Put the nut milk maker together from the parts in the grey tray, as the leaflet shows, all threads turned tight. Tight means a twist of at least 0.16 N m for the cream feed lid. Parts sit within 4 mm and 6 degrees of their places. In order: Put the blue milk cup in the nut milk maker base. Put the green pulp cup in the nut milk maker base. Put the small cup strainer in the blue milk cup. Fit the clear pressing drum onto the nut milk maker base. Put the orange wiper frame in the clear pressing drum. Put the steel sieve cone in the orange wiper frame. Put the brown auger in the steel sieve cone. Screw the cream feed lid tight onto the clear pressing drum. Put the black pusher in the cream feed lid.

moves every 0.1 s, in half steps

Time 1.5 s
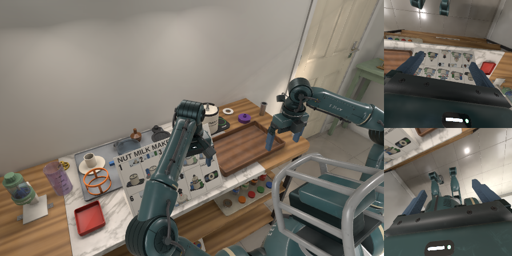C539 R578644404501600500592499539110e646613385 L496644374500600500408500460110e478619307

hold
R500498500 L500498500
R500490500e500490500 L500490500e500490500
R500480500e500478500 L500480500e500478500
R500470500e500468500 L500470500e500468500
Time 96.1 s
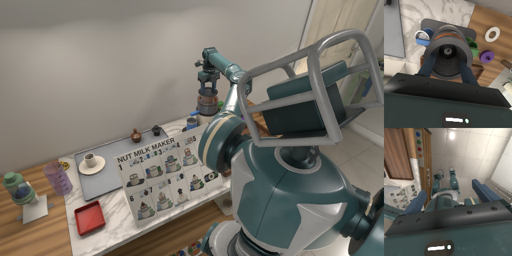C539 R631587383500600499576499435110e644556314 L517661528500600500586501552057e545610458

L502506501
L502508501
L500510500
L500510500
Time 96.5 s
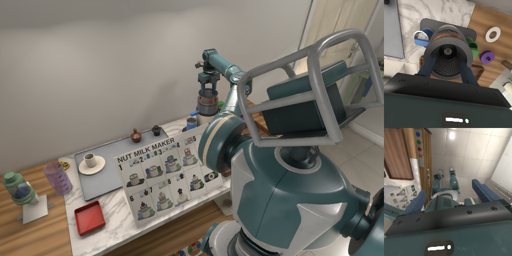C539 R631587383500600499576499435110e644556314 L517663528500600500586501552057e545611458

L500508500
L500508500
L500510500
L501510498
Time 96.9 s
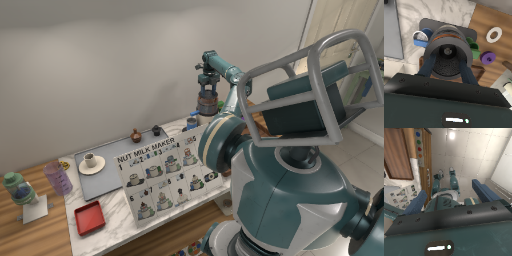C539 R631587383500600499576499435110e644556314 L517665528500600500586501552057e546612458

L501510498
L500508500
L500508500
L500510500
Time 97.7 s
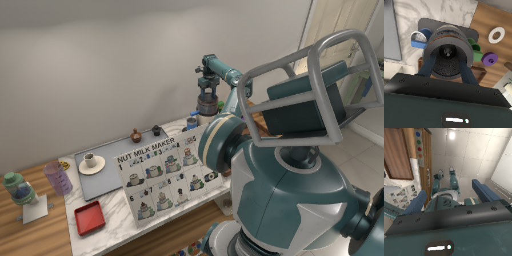C539 R631587383500600499576499435110e644556314 L517670528500600500586500551057e546615458

L500508500
L500508500
L500508500
L500510500
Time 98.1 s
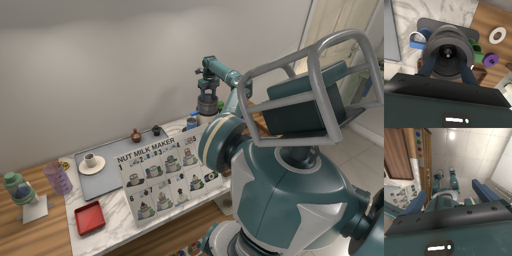C539 R631587383500600499576499435110e644556314 L517672528500600500586500551057e546616458

L500510500
L500510500
L500510500
L500512500
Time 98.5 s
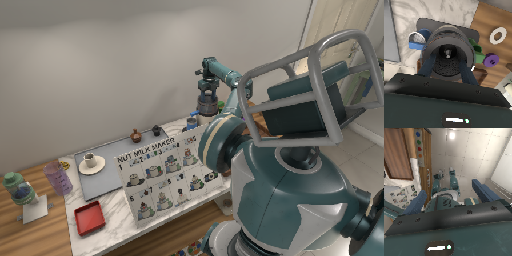C539 R631587383500600499576499435110e644556314 L517673528500600500586500551057e547616458

L499502502500500500500
hold
hold
L500502500
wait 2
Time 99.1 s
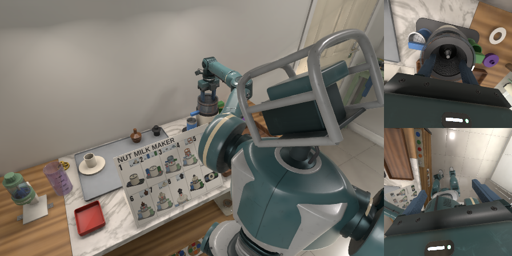C539 R631587383500600499576499435110e644556314 L517673528500600500586500551057e547616458

L500502500499500502485
hold
hold
hold
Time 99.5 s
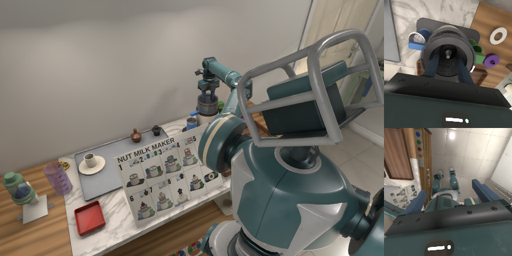C539 R631587383500600499576499435110e644556314 L517673528499600500586501551042e547617458

hold
hold
L498476499
L497450498
L484434495502500501500
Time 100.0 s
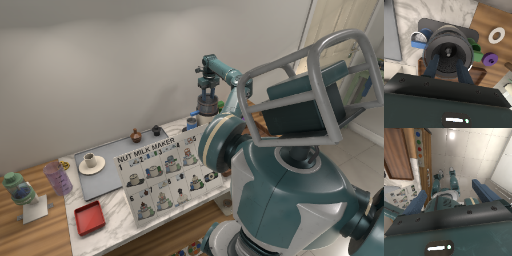C539 R631587383500600499576499435110e644556314 L517668528499600500586501552042e546614458

L463434489504500501500
L436454481506500502500
L416482475506500505528
L405508472508500506500
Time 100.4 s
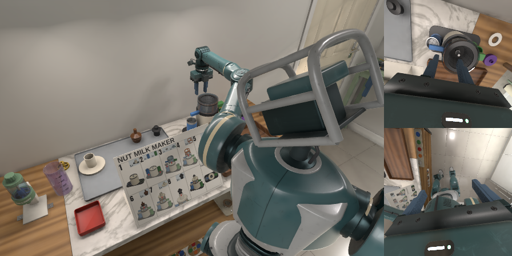C539 R631587383500600499576499435110e644556314 L504658524497600504586500552047e545608458

L404524471509500505500
L405532469509500505500
L405534469508500506500
L405534472509500507500
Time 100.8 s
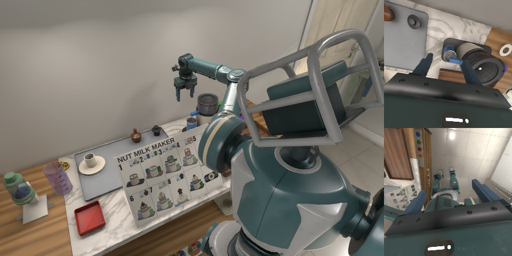C539 R631587383500600499576499435110e644556314 L483664517494599511586500551070e541609459

L405534472509500507500
L407534470508500506500
L405534472509500505500
L404534471509500505500
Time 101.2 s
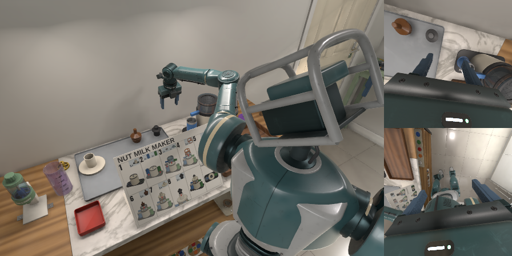C539 R631587383500600499576499435110e644556314 L462672511490598518586500551070e532612462

L404534471508500506500
L407534470509498507500
L408532471511498506500
L407534470509500505500
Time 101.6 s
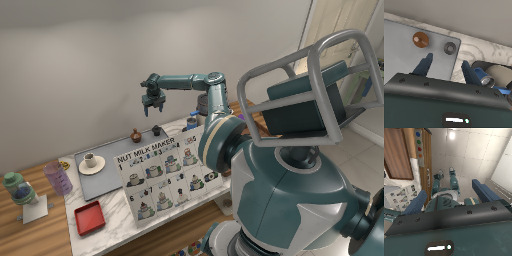C539 R631587383500600499576499435110e644556314 L441679504485596524586500552070e518615463

L408536471509500505500
L414538474509500505500
L423540478508500506500
L442542483506500505500
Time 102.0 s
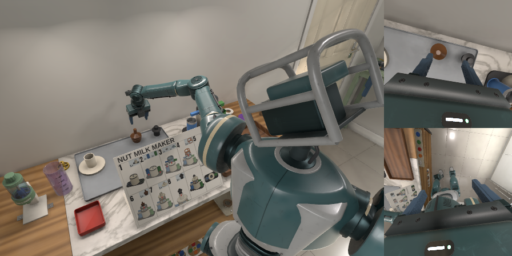C539 R631587383500600499576499435110e644556314 L422688498482594530586500551070e502619462

L461538488
L478532493502500501500
L490524497
L496512499
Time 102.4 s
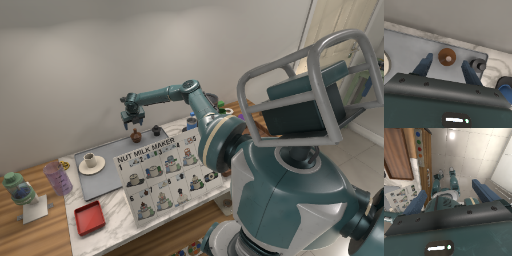C539 R631587383500600499576499435110e644556314 L416695496481593532586500551070e496622460

hold
hold
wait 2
L502516504500500500470
L504532508
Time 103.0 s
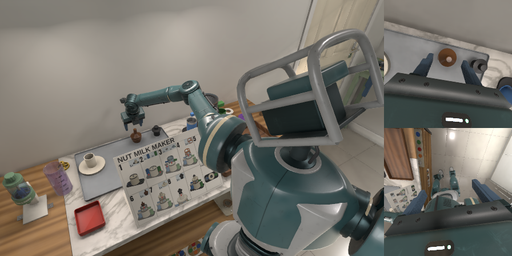C539 R631587383500600499576499435110e644556314 L416697496481593532586500551064e496623460

L502538507
L500534503
L498526499
L500518500
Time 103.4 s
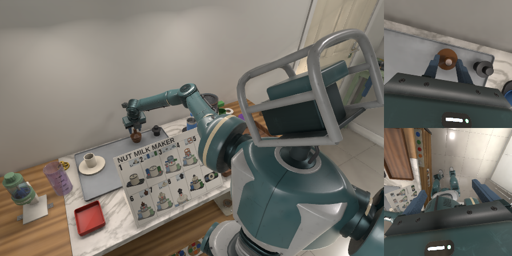C539 R631587383500600499576499435110e644556314 L416704497481593532586500551040e494626460

hold
L500502500
L498500499500500500472
hold
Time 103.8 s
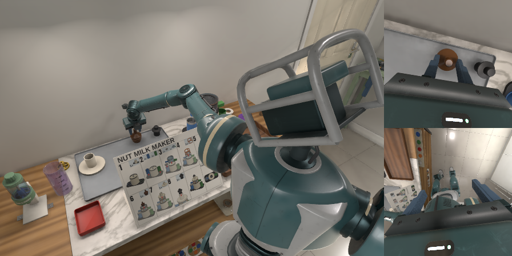C539 R631587383500600499576499435110e644556314 L416706497481593532586500551039e493627459

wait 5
L500500500500500500493
L500500500500500500504
hold
hold
hold
hold
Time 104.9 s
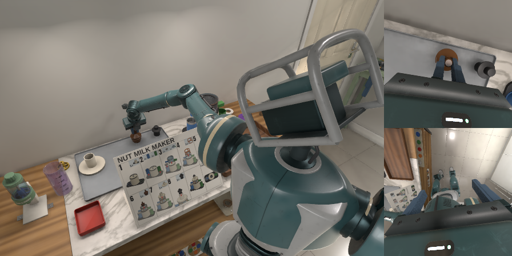C539 R631587383500600499576499435110e644556314 L416706497481593532586500551017e493627459

L502476501
L504450501
L515426504500498500500
L527412508
